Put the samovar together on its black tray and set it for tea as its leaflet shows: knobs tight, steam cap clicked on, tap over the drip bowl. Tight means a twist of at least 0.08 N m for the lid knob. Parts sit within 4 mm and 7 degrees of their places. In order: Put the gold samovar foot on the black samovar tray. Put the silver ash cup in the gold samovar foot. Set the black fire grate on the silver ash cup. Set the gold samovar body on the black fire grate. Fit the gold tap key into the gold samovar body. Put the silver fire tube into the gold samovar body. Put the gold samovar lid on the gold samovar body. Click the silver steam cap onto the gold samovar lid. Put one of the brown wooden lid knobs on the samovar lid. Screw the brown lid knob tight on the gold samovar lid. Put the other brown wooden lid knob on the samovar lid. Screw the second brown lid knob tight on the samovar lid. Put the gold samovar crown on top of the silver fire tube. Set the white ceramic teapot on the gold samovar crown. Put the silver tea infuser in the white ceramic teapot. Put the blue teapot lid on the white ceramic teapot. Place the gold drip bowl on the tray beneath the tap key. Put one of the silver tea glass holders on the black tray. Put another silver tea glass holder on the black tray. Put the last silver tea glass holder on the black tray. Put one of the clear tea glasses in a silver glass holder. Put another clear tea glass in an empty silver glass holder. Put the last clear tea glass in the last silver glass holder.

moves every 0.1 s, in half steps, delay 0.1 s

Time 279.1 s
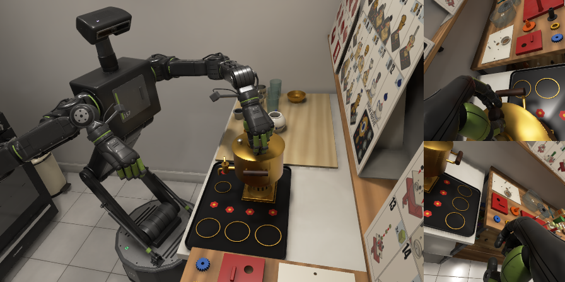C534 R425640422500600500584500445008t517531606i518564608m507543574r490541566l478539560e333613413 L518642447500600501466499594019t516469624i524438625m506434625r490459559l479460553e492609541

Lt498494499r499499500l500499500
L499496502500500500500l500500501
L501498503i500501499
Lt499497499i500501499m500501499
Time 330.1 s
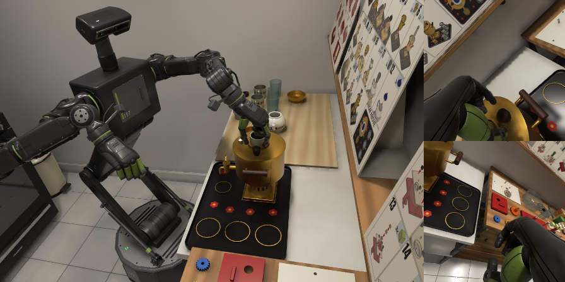C534 R425640421500600500584500445008t517531606i518564608m507543574r490541566l478539560e334613413 L518636447500600500407500538026t515482624i515424625m506457574r490460566l478461560e485601532

L501522503t500494500i500505500m500500499r500499499l501500499
L501528503t500497500i500503500m499500500r500499500l501500500
L501524503t500496500i500503500m500500499
L500514504t500501500i500499500m500500501r500500501
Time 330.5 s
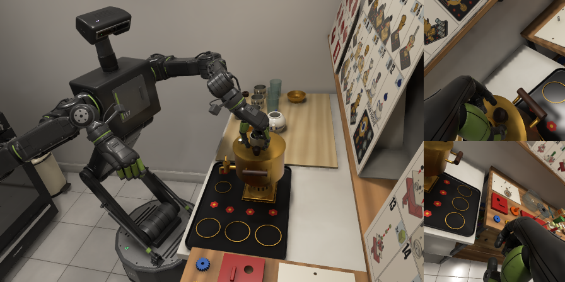C534 R425640421500600500584500445008t517531606i518564608m507543574r490541566l478539560e334613413 L518641446500600500407500538021t515478624i515427625m506457574r490459565l479461559e486604532

Li499500500
hold
Lt500495500i500504500
Lt500495500
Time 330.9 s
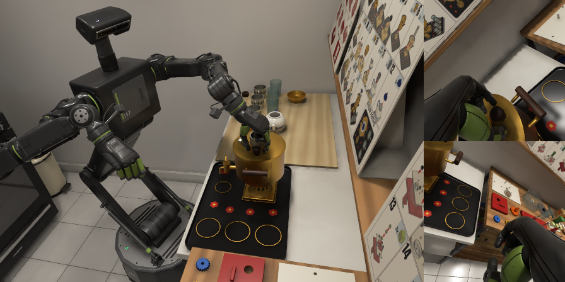C534 R425640421500600500584500445008t517531606i518564608m507543574r490541566l478539560e333613413 L518643447500600500407500538021t515478624i515428625m506457575r490460566l479461560e486605532

Lt500495500i500505500
Lt500496500i500504500
Lt500496500i500504500
Lt500496500i500505500
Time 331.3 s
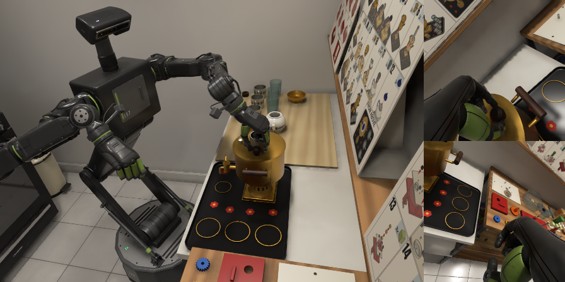C534 R425640421500600500584500445008t517531606i518564608m507543574r490541566l478539560e333613413 L518643447500600500407500538013t515472625i515433625m506457575r490460566l479461560e486605532

Lt500501500i500505500
Lt500497499i500503499m500500499
Lt500492498i501507498m500500497r500500498l500499498
Lt501487497i502510497r500500497l501500497
Lm500500497l501500497
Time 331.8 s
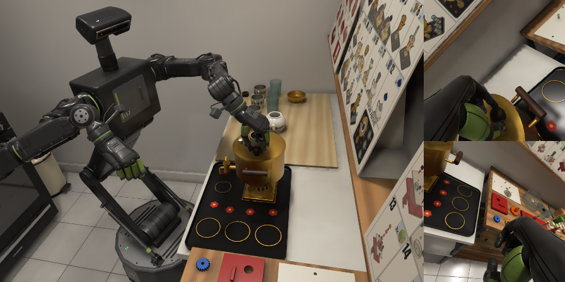C534 R425640421500600500584500445008t517531606i518564608m507543574r490541566l478539560e334613413 L518643446500600500407500538011t515472624i515434625m506457573r490460565l479461559e486605532

L497496503500502500500t501488497i501511497m500500497r500500497l501500497
L495496502500504500500m500500497r500500497
L495496502499506502500m500500497l500500498
L494496504m500500497r500500497l500500498
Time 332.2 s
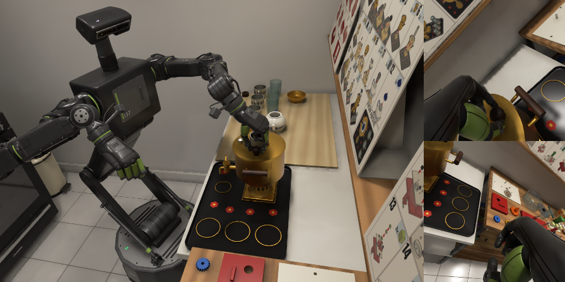C534 R425640421500600500584500445008t517531606i518564608m507543574r490541566l478539560e334613413 L518643446500600500408500540011t515471624i515434625m506456569r490460561l479461555e487605533

L497496503498502499500
L497498503m500500497r500499497l500499498
hold
Lt502489497m500500497r500499498l500499498
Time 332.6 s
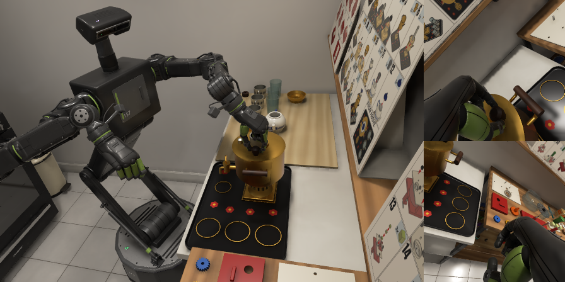C534 R425640421500600500584500445008t517531606i518564608m507543574r490541566l478539560e333613413 L518643447500600500409500541010t515471624i515434625m506456566r490459558l479460553e487605534

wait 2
Lm500498499r500499499l500499499
Lt501492498i501509498m500499499
Lt500497499i500503499m500500501
Lt500501500i500499500m500501501r500501501l500501501
Lt500503500i500497500
Lt500505500i500496500
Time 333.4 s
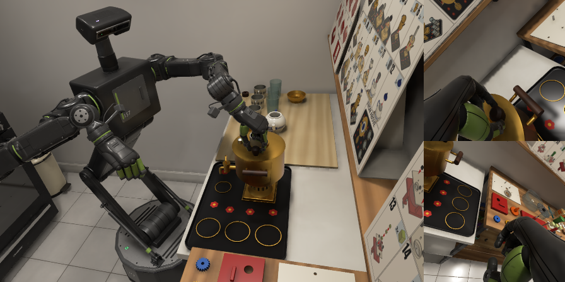C534 R425640421500600500584500445008t517531606i518564608m507543574r490541566l478539560e333613413 L517643446500600500409500541012t514471624i515433625m506456563r490458556l478459551e487605534

Lt500510500i500492500m500501505r500500503l501502502
Lt500507500i500495500m500501507r500501503l501501505
Lm500501507r499499505
Lm500499505r500500505l500500503
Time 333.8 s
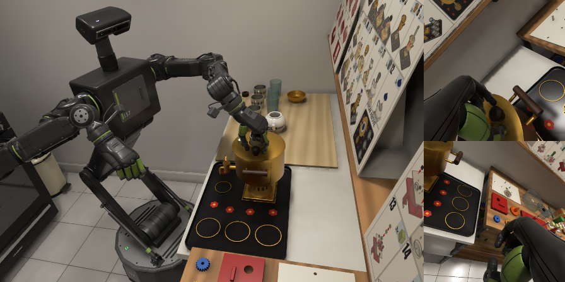C534 R425640421500600500584500445008t517531606i518564608m507543574r490541566l478539560e333613413 L517643446500600500409500541024t514480624i515425625m507457569r491460560l479461555e487605533

Lm500499504r500500504l500500502
Lr500501503l500500502
hold
Ll500500502
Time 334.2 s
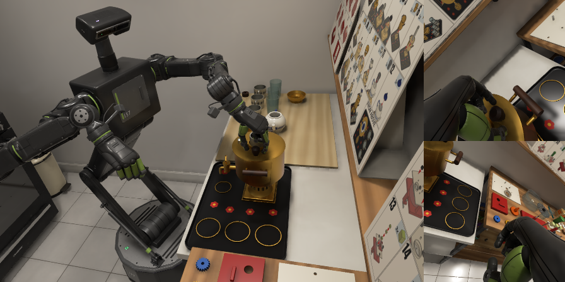C534 R425640421500600500584500445008t517531606i518564608m507543574r490541566l478539560e334613413 L517643446500600500409500541025t514481624i515425625m507456574r490460566l478461559e487605534

Lr500500501
hold
L501494503
L501482503
L498470504
L498464504
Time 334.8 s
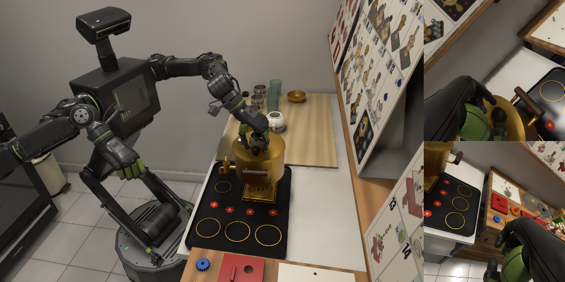C534 R425640421500600500584500445008t517531606i518564608m507543574r490541566l478539560e334613413 L518640446500600500409500541025t514481624i515425625m507456574r490460566l478461560e487604533

L498464504
L498478504
hold
hold
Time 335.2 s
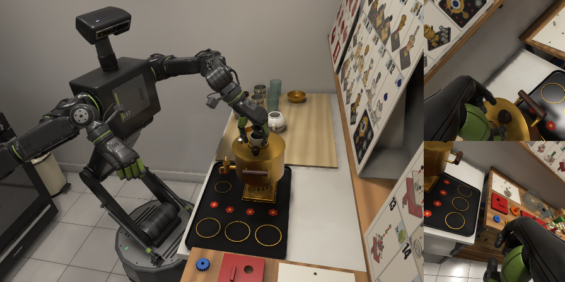C534 R425640421500600500584500445008t517531606i518564608m507543574r490541566l478539560e333613413 L517635446500600500409500541025t514481624i515425625m507456574r490460566l478461560e486601533

hold
Lt500507501i500491500m499499505r500500501
L498496504t499525500i501477497m498489522r499499513l501501504
Lt500541493i501456488m497455540r497476541l499493529
Lt501542486i506459485m498423530r496434545l495459545
Lt499531483m500426508r498414522l489422524
